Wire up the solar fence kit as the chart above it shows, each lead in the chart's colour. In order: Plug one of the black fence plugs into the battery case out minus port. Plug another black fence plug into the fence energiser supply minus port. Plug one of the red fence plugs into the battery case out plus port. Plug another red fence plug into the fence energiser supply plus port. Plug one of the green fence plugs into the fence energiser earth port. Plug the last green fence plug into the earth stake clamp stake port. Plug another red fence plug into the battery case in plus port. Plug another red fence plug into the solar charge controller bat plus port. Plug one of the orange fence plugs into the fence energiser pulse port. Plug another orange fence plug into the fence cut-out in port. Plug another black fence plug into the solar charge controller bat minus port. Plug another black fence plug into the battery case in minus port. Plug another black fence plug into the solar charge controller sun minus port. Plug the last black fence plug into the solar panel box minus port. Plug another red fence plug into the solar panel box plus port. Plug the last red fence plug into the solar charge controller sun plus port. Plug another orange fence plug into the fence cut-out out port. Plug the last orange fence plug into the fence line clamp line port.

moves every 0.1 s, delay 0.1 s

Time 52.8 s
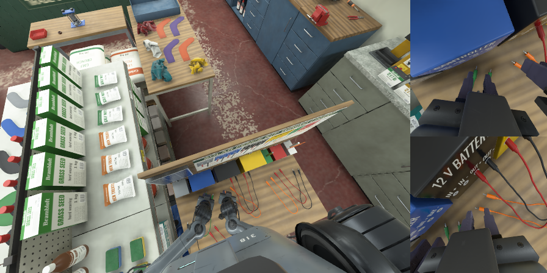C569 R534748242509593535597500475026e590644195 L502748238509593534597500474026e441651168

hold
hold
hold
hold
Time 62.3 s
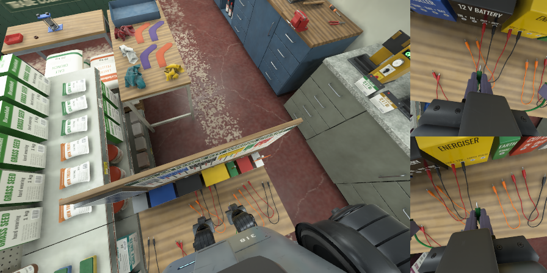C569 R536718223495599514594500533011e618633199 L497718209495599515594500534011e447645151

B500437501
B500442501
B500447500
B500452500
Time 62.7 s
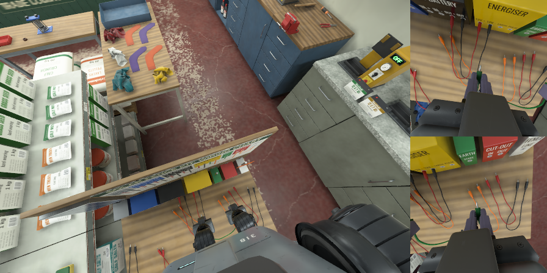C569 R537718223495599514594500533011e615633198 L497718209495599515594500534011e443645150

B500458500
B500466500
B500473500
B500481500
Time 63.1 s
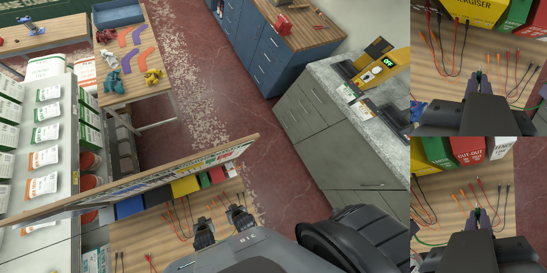C569 R537718223495599514594500533011e616633198 L497718209495599515594500534011e445645151

B500490500
hold
hold
hold
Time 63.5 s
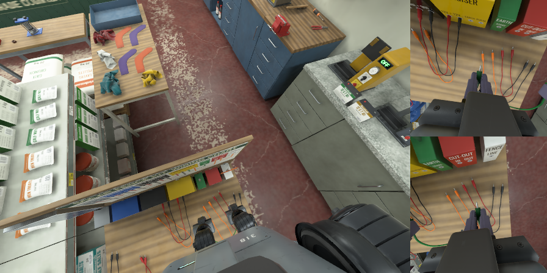C569 R536718223495599514594500533011e615633198 L497718209495599515594500534011e443645150

hold
hold
hold
hold
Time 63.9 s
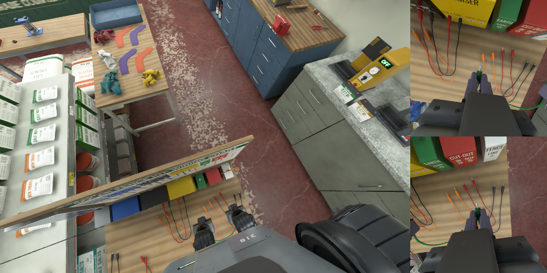C569 R536718223495599514594500533011e615633198 L497718209495599515594500534011e443645150

hold
hold
hold
hold
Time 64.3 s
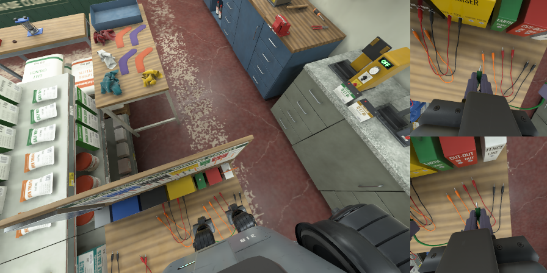C569 R536718223495599514594500533011e615633198 L497718208495599515594500534011e443645150

hold
hold
hold
R489511503501500502500 L493511505502500499500
R477522506503500504500 L486524510505500499500
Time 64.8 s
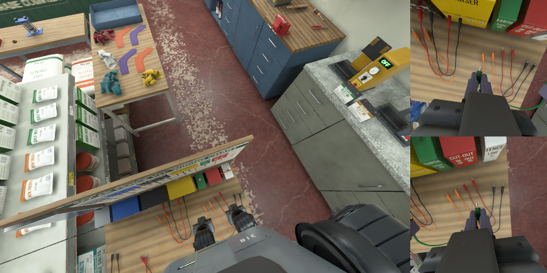C569 R536718223494599514594501533011e614634198 L497718209495599516594499534011e441645150

R466530508504500506500 L479532514507500499500
R464534508505500506500 L479537515508500497500
R463535509505500506500 L478540515509500496500
R462535509505500507500 L477539515509500497500
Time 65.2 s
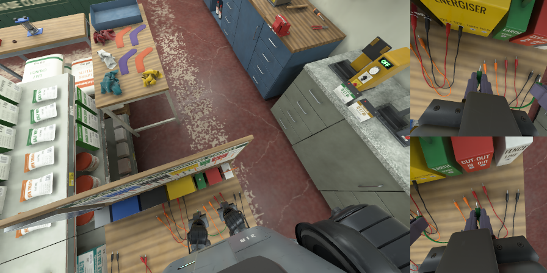C569 R521732227487597521594506533011e601640197 L488733215497597526594494534011e434642147

R463535511505501507500 L478537518508500497500
R465534513504501506500 L480533521507500498500
R470528517503500505500 L482525523504500499500
R478520521502500503500 L487516523502500499500e497506516
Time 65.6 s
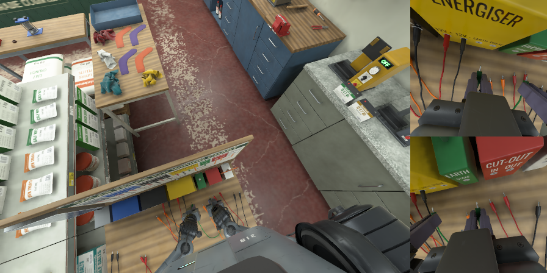C569 R505748232478593528594512533011e586647200 L478749224500593537594487533011e433644152

R486512521 L492510519501500499500
R491506516500500501500 L493505513
R497503509 L497502507
R499502506 L499501504
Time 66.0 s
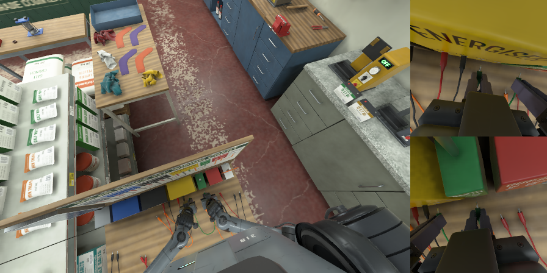C569 R499753240476593529593514533011e581649204 L475753231501593538593486533011e432645156

hold
R499500501 L500500501
hold
hold
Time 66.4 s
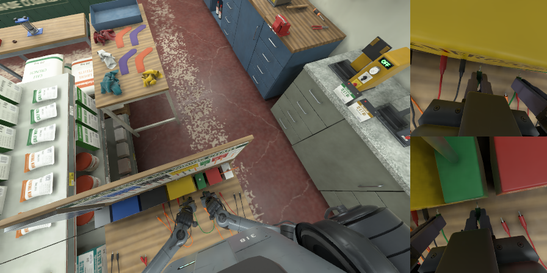C569 R499753241476592529593514533011e580649204 L474753232501593538593486533011e432646156

hold
R499500502 L499500502
R498500504 L498500504501499500500
R497499506501500500500 L497500507
R498499507 L497500507
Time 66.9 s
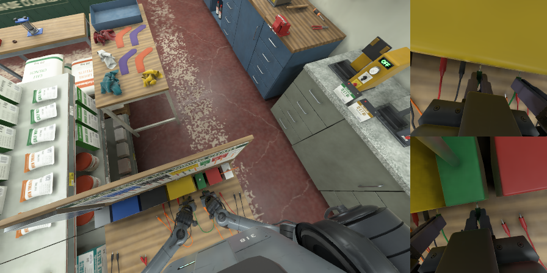C569 R498753243476592530593514533011e580649205 L474753234500592539593486533011e432646157

R497499508 L497499509501500500500
R496499511501501501500e499502508 L496499511
R495498514502501501500e498502508 L495498513502499501500
R494497517503500501500 L494498515503499501500
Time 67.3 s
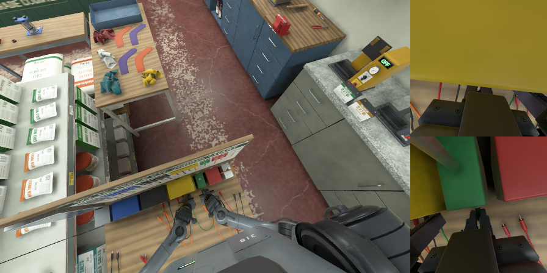C569 R498753245476593530593513533011e579650207 L473753236500592539593486534011e432646158

R494497518504501502500 L493497517504499501500
R493496522 L491496520
R492496525504502502500 L491496521504499501500
R491495528505502502500 L489496525505498502500
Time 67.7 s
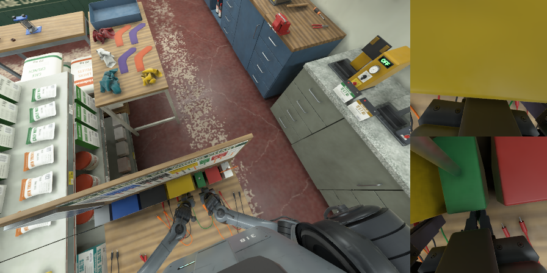C569 R497753246476592530593514533011e578650209 L472753237500592539593486533011e432646160

R492495525 L489496526
R493495523 L490496524
R495497516503501502500 L493497517503499501500
R497498508502500501500 L497499508501500500500
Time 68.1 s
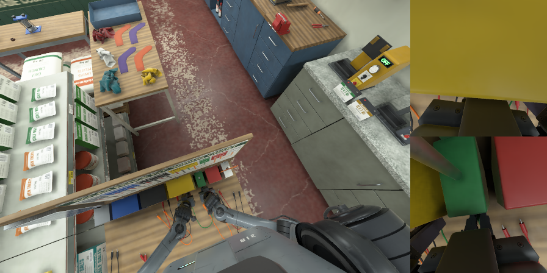C569 R497753246476592530593514533011e578650209 L472753237500592539593486533011e432646160

R499499501500500500500 L500500502500500499500
R501500496499500500500 L502500496499500499500
R501500495 L503501495
hold
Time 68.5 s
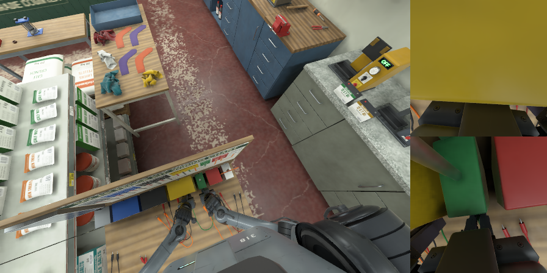C569 R497753245476593529593514533011e579650207 L473753236500592538593486534011e433646158

hold
R500500498500500500515 L501500498500500500515e496500502
R500500500 L500500500
R500500501
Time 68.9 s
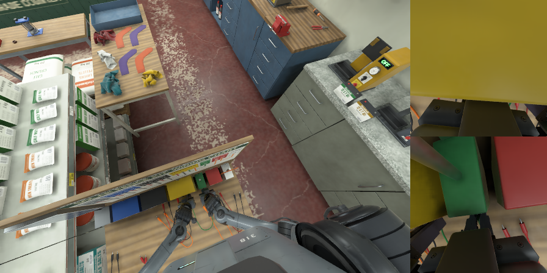C569 R497753246476592530593514533013e579650207 L473753237500592539593486534011e432646159

L500500500
hold
R500498499 L500499499
R502492497 L500494497
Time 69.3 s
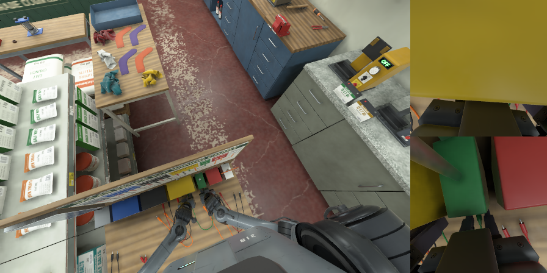C569 R497753246476593529593514533026e579650207 L473753237500592539593486534026e432646159

R507486494500500499500 L500488493500499500500
R519484487501502498500 L501484486500496501500
R531485481501504497500 L501483479499493503500
R540493478502505495500 L504492474498490505500
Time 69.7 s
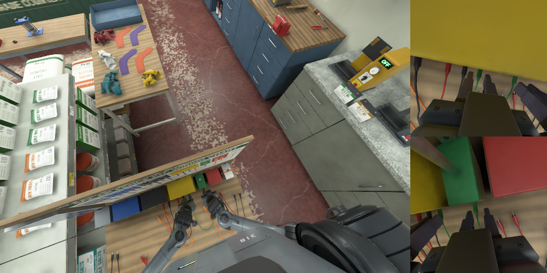C569 R505746240479593531595511530026e587647202 L473746231496593538591488539026e431644153

R544502478502507494500e520490488 L504501475497488506500
R544505479502507494500 L503504478497488506500
R540504482502506495500 L503504480497489505500
R529503485501504496500 L502503485498492504500
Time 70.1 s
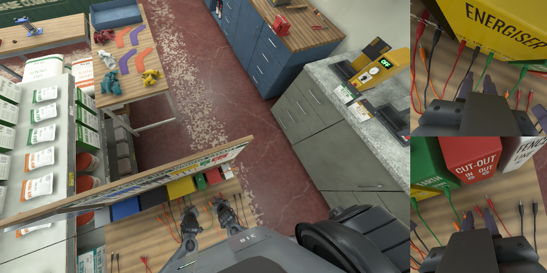C569 R524747231490593535598502521026e595643197 L474748221483593532584497555026e440645150

R518502491501503497500 L502502490499495502500
R508501496 L500501496499497501500
hold
hold
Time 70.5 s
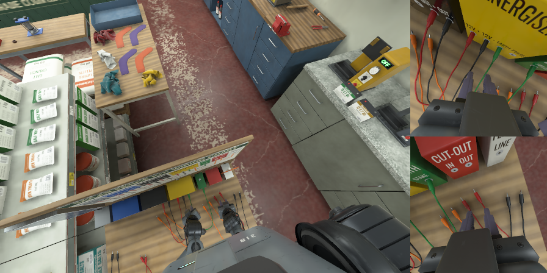C569 R529748228494593536598500518026e597641195 L475748218479593529581500559026e443645150

hold
hold
hold
B500496500
B500484500
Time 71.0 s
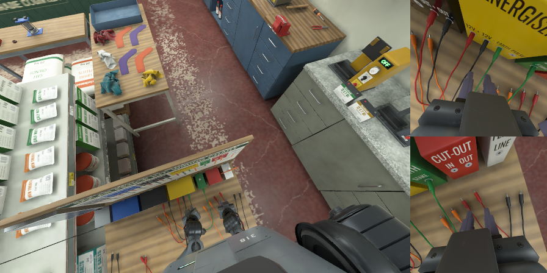C569 R528748228494593536598500518026e596642195 L474748218479593529581500559026e442645150

B500468500
B500457499
B499454499
B499461500
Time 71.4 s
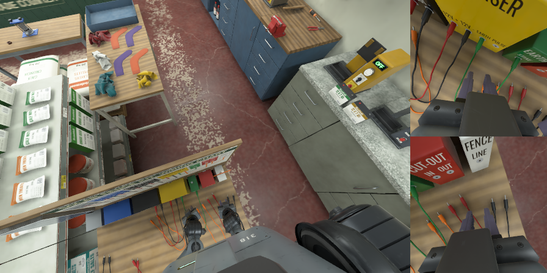C569 R529748229494593536598499518026e597642195 L475748218479593529581499559026e442645150

B500475500
B500491500
hold
hold
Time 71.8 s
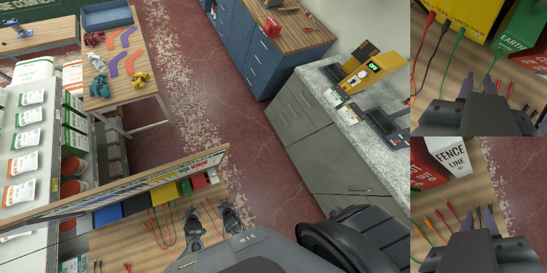C569 R529748229494593536598500518026e597642195 L475748218479593529581500559026e443645150

hold
hold
hold
R500514499
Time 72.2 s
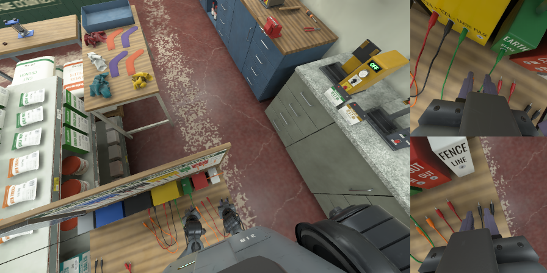C569 R529749229494593536598500518026e597642195 L475748218479593529581500559026e443645150

R500527499500499500500
R500532500
R500532500
R500525500499500500500
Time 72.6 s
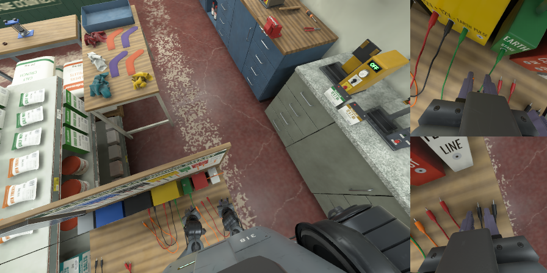C569 R529763228494593536598499519026e589645197 L475748218479593529581500559026e443645150

R499515500
R500507499
R501502500
hold
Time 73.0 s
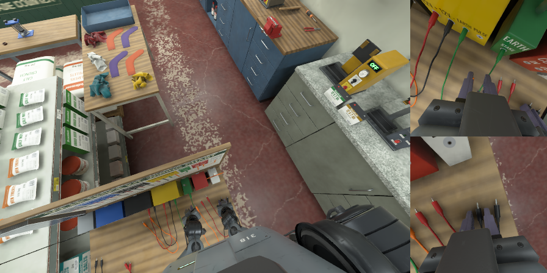C569 R529766228493593535598500519026e586646198 L475748218479593529581500559026e443645150

R501500500500500500474
hold
hold
hold
hold
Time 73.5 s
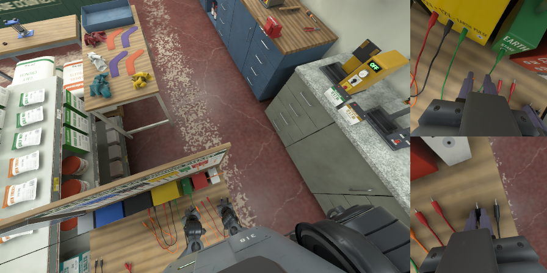C569 R529765228493593535598500519011e586646198 L475748218479593529581500559026e443645150

hold
R500498500
R499486498
R497475496500498500500
R487476490500492500500
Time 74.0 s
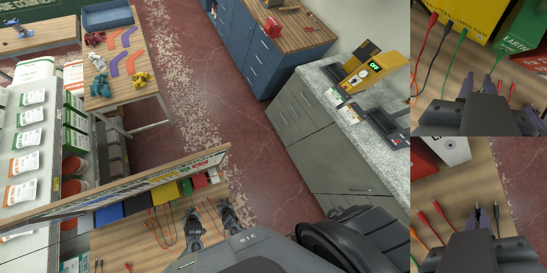C569 R529760227493593535598500521011e590644196 L475748218479593529581500559026e442645150

R476483485500487500500e502500502
R469491483500484500500
R468497484500483500500
R468501483500483500500
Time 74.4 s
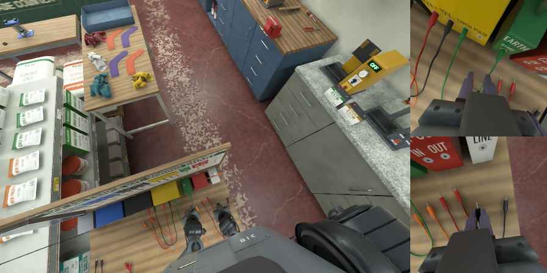C569 R518755221486593533592500540011e588645197 L475748218479593529581500559026e443645150

R472504484500484500500
R483514490500489501500
R496524497500494501500
R501523500
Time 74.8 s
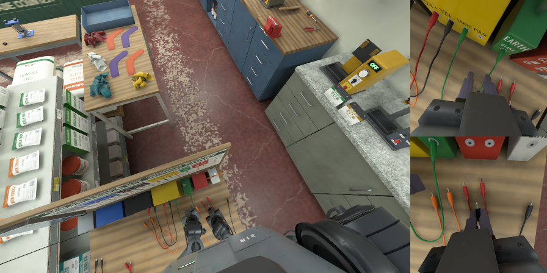C569 R508759216480593530582500557011e581647199 L475748218479593529581500559026e443645150

R502516500499499500510
R501508500499500499508
hold
R500500500500500500500
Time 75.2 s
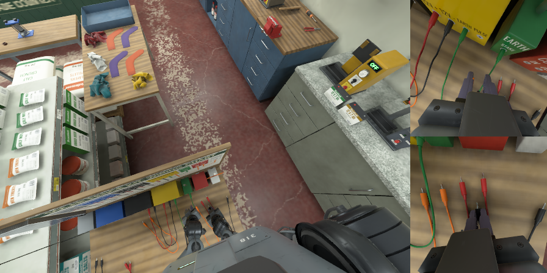C569 R509766216480593529581500558015e578648200 L475748218479593529581500559026e443645150

R500497500
R500487500
R499476502500501500507
R498471512500502500500e519498503
